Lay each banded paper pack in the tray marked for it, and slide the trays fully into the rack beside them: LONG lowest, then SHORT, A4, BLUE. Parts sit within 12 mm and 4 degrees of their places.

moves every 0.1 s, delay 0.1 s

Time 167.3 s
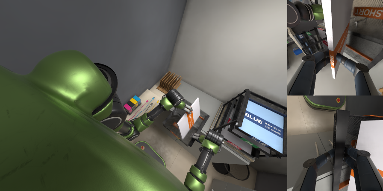C558 R597714279474591533426460554000t500495643i512511643m488508645e546663202 L578668317578559480461572558004t500509643i512489646m488488647e474662281

Rt500518491i500480488 L500508495497500501500
L504510500495499503500
L504516508494497505500t500478489i500525487m500527485
L500523514493495506500
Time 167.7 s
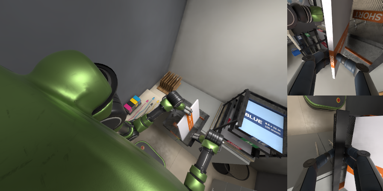C558 R597714279474591533426460554000t500495643i512511643m488508645e546663202 L578671316577560478460573555004t500509643i512489646m488488647e473662281

L494529516492493505500
L490532514491493504500
L488534511492493504500
L489534509495494506500t500481491i500518491m500520490
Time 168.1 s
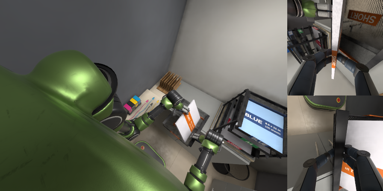C558 R597714279474591533426460554000t500495643i512511643m488508645e546663202 L576682321575562478451575545004t500511645i512490646m488490646e474662282

L491533507503499508500t500493497i500505498m500506498
L493531506511504511500t500499499i500498501m500498501
L493530505515506512500t500500499i500497501m500496501
L492528506515504512500t500497499i500499501m500498501
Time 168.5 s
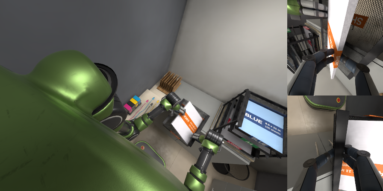C558 R597714279474591533426460554000t500494643i512511643m488508645e546663201 L574691323570569481445569548007t500514646i512489646m488490646e474662281

L492526505513502511500t500498498i500499500m500497500
L492524505511501510500t500500498i500497500m500496500
L493521504508501508500t500507498i500489499m500489500
L494518504506500506500t500508498i500489499
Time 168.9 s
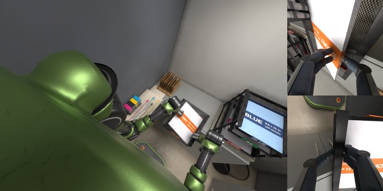C558 R597714279474591533426460554000t500494643i512511643m488508645e546663202 L572699326561579489440555558016t500518646i512484647m488486646e474662281

L493511504t500507499i500490500
L493504505t500505499i500496500
L492498506t500502500i500500501
L491496508t500501500i500502500
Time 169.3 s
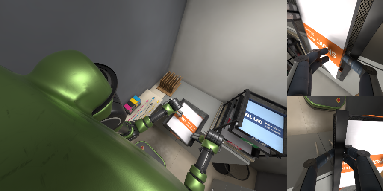C558 R597714279474591533426460554000t500495643i512511643m488508645e546663202 L570703327558581492438550560034t500527644i512475646m488478646e474662281

L489496509
L489498511500501500500t500499501i500503500m500501500
L492500517502505499500t500498501i500502500
L497501524504510498500t500497501
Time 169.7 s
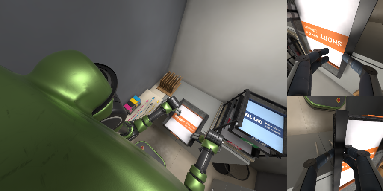C558 R597714279474591533426460554000t500494643i512511643m488508645e546663202 L567702331558581491438550561032t500526645i512477646m488478646e473662281

L501505530506514497500t500498500i500502500m500502500
L503508532506515496500t500491497i500508498m500507498
L502508524505512497500t500498500i500502500m500502500
Lt500501501i500499501m500498501
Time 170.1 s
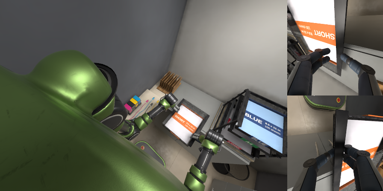C558 R597714279474591533426460554000t500494643i512511643m488508645e546663202 L568704339559580488449549571022t500521644i512481646m488481646e474662283

Li500496501m500496501
hold
hold
hold
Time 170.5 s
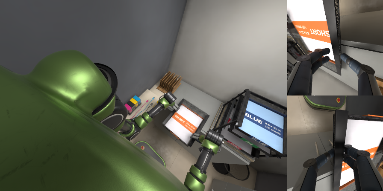C558 R597714279474591533426460554000t500494643i512511643m488508645e546663202 L568705341559580487452548574027t500523646i512479647m488479646e475662284

hold
hold
L500499499
L501499499
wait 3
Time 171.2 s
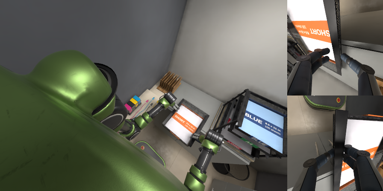C558 R597714279474591533426460554000t500494643i512511643m488508645e546663202 L568705341559580487452548574028t500523646i512478647m488478646e475662284

L500508498499499499500
L501516497t500496500i500504500m500504500
L504522496t500495500i500505500m500505500
L506521496500499499500t500495500
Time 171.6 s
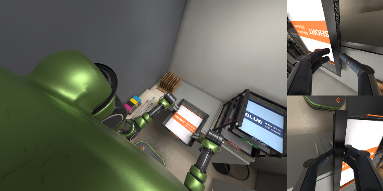C558 R597714279474591533426460554000t500494643i512511643m488508645e546663202 L569709341560579487452549573023t500521646i512480647m488481646e475662284

L505515498t500495500i500501500m500505500
Lt500495500i500499500m500505500
Lt500495500m500505500
Lt500495500m500505500
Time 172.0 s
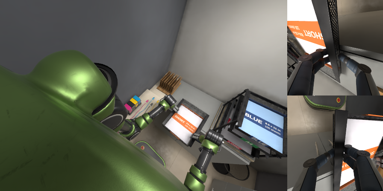C558 R597714279474591533426460554000t500494643i512511643m488508645e546663202 L570713340560579487452549573015t500516646i512481647m488485647e475662284

Lt500495500m500505500
Lt500495500m500500499
Lt500499500i500501500m500501500
Lt500489495i500510497m500510496
L500499499t500479488i500518493m500520492
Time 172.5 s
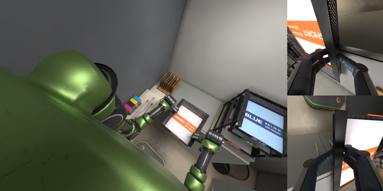C558 R597714279474591533426460554000t500494643i512511643m488508645e546663202 L570713341560579487452549573011t500511646i512481647m488486647e475662284

Lt500472482i500524490m500526487
Li500517492m500525487
R499498500 Li500516493m500525487
R499494500501503499500 L500492498500500498500t500478487
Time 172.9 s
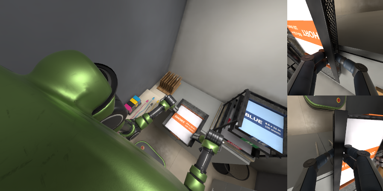C558 R597714279474591533426460554000t500494643i512511643m488508645e546663201 L570713340560579488451548573000t500506642i512490644m488490646e475662283

R498489498502505497500 L498487496501500497500m500525487
R494483491 L491482487501499497500
R489480480501503498500 L482480475500496498500
R484480467499498500500 L471481458498494499500
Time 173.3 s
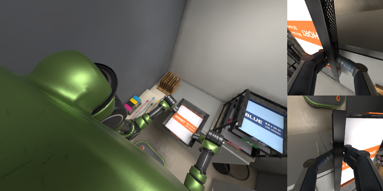C558 R596711278478591534427461557000t500494643i512510642m488508645e544663198 L569710339561579489451548573000t500505642i512490644m488490646e472662281

R480482456497495502500 L464483445497492501500
R481483448496492504500 L462485435496491502500
R484483443496491505500 L466485430495491502500
R491483438497491505500 L475485426495491502500
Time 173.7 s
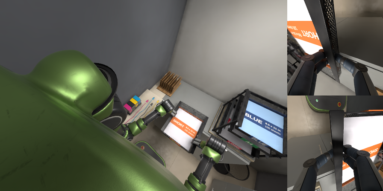C558 R592706267476592531426462555000t500494643i512510642m488509645e539662192 L560706326560580492445548569000t500505642i512490644m488490646e462663274

R499483435497492505500 L485484424495493502500t500479488i500517492
R511484433 L502484425496495502500
R523484433498497503500 L518484428
R534485435 L535484433498500500500
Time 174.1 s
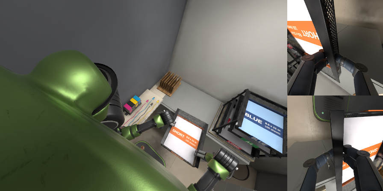C558 R592701245469591526423460549000t500494643i512510642m488509645e529661188 L555701301557582495437548561000t500506642i512490644m488490646e452662274

R543485438499501500500 L548484439498502499500
R548485442500503499500 L556484445499504498500
R551485445501504498500 L561483449500505497500
R552485447502505498500 L563482451501505496500
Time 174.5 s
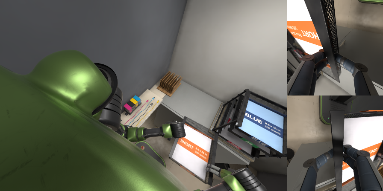C558 R603697228469592525423460550000t500494643i512510642m488509645e529661193 L567698285557582494437548561000t500506642i512490644m488490646e462663276

R553484448502505498500 L564480453501505495500
R554484450503505497500 L565480455502505495500
R554484452503504497500 L566479457502505494500
R554484454504504496500 L566479459503506494500t500479489m500525486
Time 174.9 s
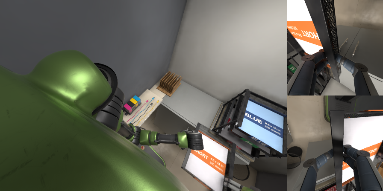C558 R620693212472592529425461553000t500494643i512510642m488509645e540663199 L586693270558581493441548565000t500506642i512490644m488491646e481661274

R553484457504505496500 L564478461503505494500
R546486463 L556480467503505495500
R536488471503504498500 L544483473502504496500
R522492482502502498500i500483490m500480489 L528488483501503496500
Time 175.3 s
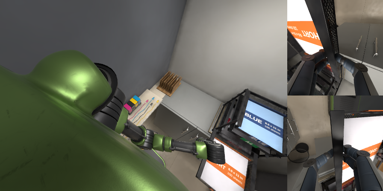C558 R636688199478591534426462555000t500494643i512510642m488509645e555662198 L605688259561579493447548570000t500506643i512490644m488491646e499656269

L514492491
hold
R499497500
hold
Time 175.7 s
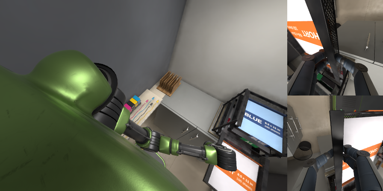C558 R642687194480591535426462556000t500494643i512510642m488509645e561661197 L612685255562578493449547572000t500506643i512490644m488491646e505653266

hold
R502500506500501502500 L505498505499501499500
R505500512 L509499512498501500500
R510500519499501502500 L514499518
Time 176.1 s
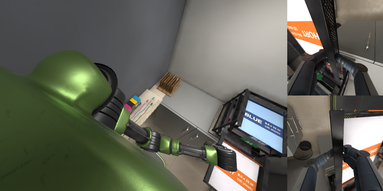C558 R643687194480591535426462556000t500494643i512510642m488509645e561661196 L613685255562578493449547572000t500506643i512490644m488491646e505653266

R514501522 L517499522
R516501524 L518499523499501499500
R518501525 L519499524t500479489i500517491m500526485
R521501528 L522499527
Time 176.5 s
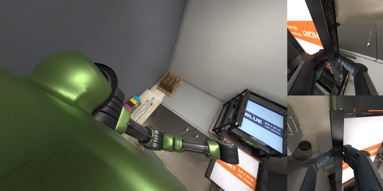C558 R647687200479591534427462557000t500494643i512510642m488509645e565660197 L618686260561579492449547572000t500506643i512491644m488491646e509651268

R525500532 L525500531
R528501537 L529499536
R530501539 L531500538t500484492i500513493m500520489
R528501537 L529499536t500495498i500505498m500507497
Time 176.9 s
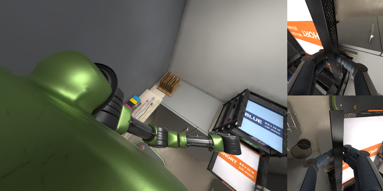C558 R654688209479591534427462557000t500494643i512510642m488509645e571658199 L625687269561579491449547572000t500506643i512491644m488491646e515648271

R524500532 L525499531t500501500i500499500m500499500
R515499522 L515498521t500502500i500498500m500498500
L506496512t500502500i500496500m500497500
L496488505t500503499i500496500m500497499
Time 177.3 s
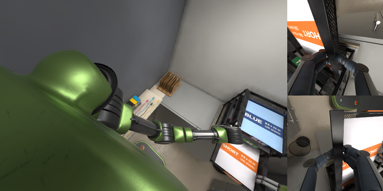C558 R662689218479591534428462557000t500494643i512510642m488509645e578656202 L634687279561579491449548572004t500509644i512489644m488488647e522643274

R501497504 L489479504t500511500i500490501m500489499
R507497510 L482471505t500513501i500491502m500489499
R516497519i500483491m500479488 L474467508t500511502i500492502m500490500
R523497529 L460471513t500506501i500495501m500497500
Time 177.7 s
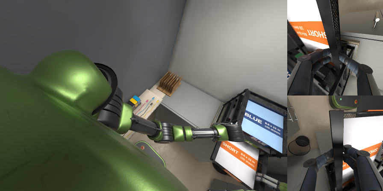C558 R664689220479591535428461557000t500494643i512510642m488509645e580655203 L633682280562578491450548572022t500519644i512480645m488480646e521644275

R527498535 L447478518t500501501i500499501
R530496538 L437483522m500502500
R530497538t500514493i500488494m500484492 L435485523
R528497535t500505498i500496498m500494498 L443488521t500499500i500501500
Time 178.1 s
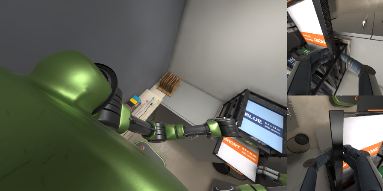C558 R672689230478591534428461557000t500494643i512510642m488509645e588651207 L619674285562578491450549572030t500524645i512477647m488477646e511650277

R524498530t500499500i500501500m500501500 L455491516
R517496520t500498500i500502500m500502500 L471494510
R510495510t500497500i500503500m500503500
R504495503t500497500i500504500m500504500
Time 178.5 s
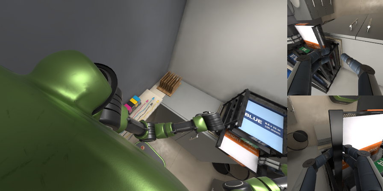C558 R681688239478591535428461557002t500492644i512511643m488510646e597645211 L604671290562578491450549572028t500523645i512478647m488478646e500656278

R501494499t500485501i500513502m500511500
R500494499i500513503
R499493499i500509503m500508501
Ri500502502
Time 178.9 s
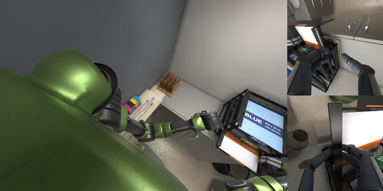C558 R682687240478591535428461557022t500481645i512521644m488519646e598644211 L603671291562578491450548572028t500523645i512478647m488478646e499656278

hold
Rm500501500
hold
hold
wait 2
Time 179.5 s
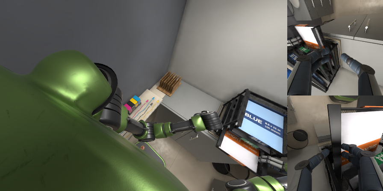C558 R682686240478591535428461557029t500476645i512523646m488523647e598644211 L603671291562578491450548572028t500523645i512478647m488478646e499656278

R498499500 L497499501
hold
hold
R498498500
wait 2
R498499500
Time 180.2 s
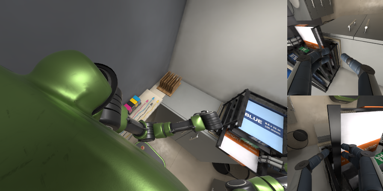C558 R682686240478591535428461557029t500476645i512523646m488523647e598644211 L602671291562578491450548572028t500523645i512478647m488478646e499656278

R498497500
R499486497
R498475492
R487475479501500498500
R472483466502500496500
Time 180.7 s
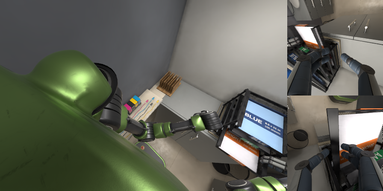C558 R682682238479591535428461557029t500476645i512523646m488523647e598644211 L602671291562578491450548572028t500523645i512478647m488478646e499656278

R456496453503500494500
R447504447503500492500
R443512451502500491500
R444518463500501490500
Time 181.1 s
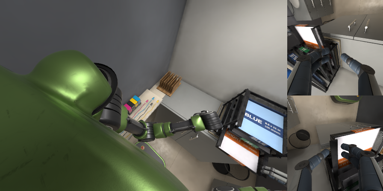C558 R668681223486592538425466556029t500476645i512523646m488523647e581655203 L602671291562578491450548572028t500523645i512478647m488478646e499656279

R452525486496502489500
R463528508493503489500
R481523521493502491500
R497515525
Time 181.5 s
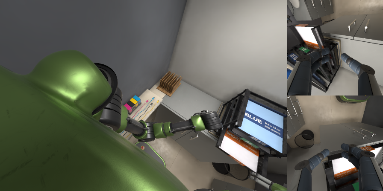C558 R656689222498594533423477560029t500476645i512523646m488523647e563661202 L603671291562578491450548572028t500523645i512478647m488478646e499656279

R513507528499501496500
R523503532502500497500
R530501538504500496500
R534500542505500496500
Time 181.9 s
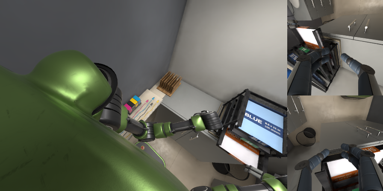C558 R660691229501595532422480560029t500476645i512523646m488522646e564660203 L603671291562578491450548572028t500523645i512478647m488478646e499656279

R535500544505500496500
R533499541505500496500m500502500
R528499534
R521499526503500497500m500502501
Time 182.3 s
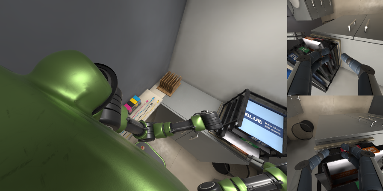C558 R671692242504593537422480559029t500476645i512523646m488522646e573658207 L603671291562578491450548572028t500523645i512478647m488478646e499656279

R515498520
R511498515
R507498510
hold
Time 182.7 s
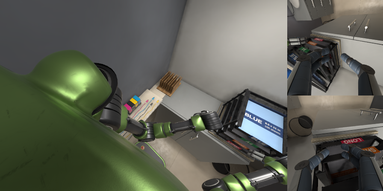C558 R677692249506592539421480558030t500476645i512523646m488523647e579655211 L603671291562578491450548572028t500523645i512478647m488478646e499656279

R501499503
hold
hold
hold
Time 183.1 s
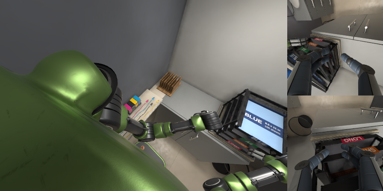C558 R677691249506592539421481558030t500476645i512523646m488524647e580655211 L603671291562578491450548572028t500523645i512478647m488478646e499656279

R493497493
R486494485
R478490477m500499499
R471487474
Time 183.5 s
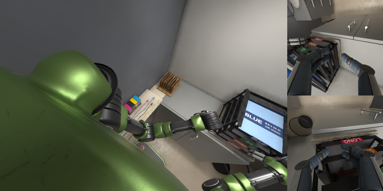C558 R675691247506592539421481558030t500476645i512523646m488524647e578655210 L603671291562578491450548572028t500523645i512478647m488478646e499656278

R465483475
R461481478
R463481484
R469484489
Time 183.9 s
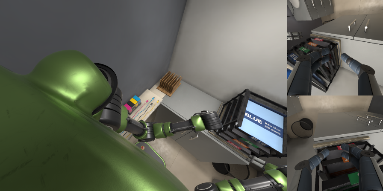C558 R665686240507592539421481559030t500476645i512523646m488523646e570659206 L603671291562578491450548572028t500523645i512478647m488478646e499656279

R479489493
hold
hold
hold
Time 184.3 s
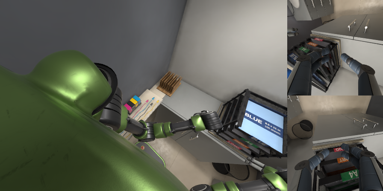C558 R659683237507592539421481558030t500476645i512523646m488523646e564660205 L603671291562578491450548572028t500523645i512478647m488478646e499656279

R498499500
hold
hold
hold
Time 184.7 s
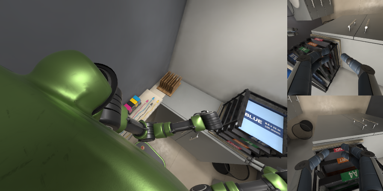C558 R659683237506592539421481558030t500476645i512523646m488523646e564660204 L603671291562578491450548572028t500523645i512478647m488478646e499656279

hold
hold
hold
hold
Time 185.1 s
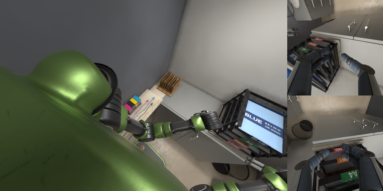C558 R659683237506592539421481558030t500476645i512523646m488523646e564660204 L603671291562578491450548572028t500523645i512478647m488478646e499656279

done
